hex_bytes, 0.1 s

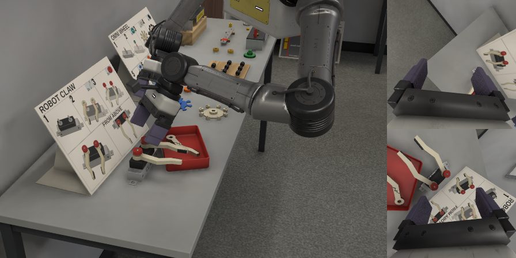R -125 657 1364, -29 85 -44, -56 -52 -64, 94. L -115 611 1080, -50 84 -23, -42 0 91, 94. Base. Camera 898, 0 49 87, 100 -1 0

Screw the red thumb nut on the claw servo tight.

done
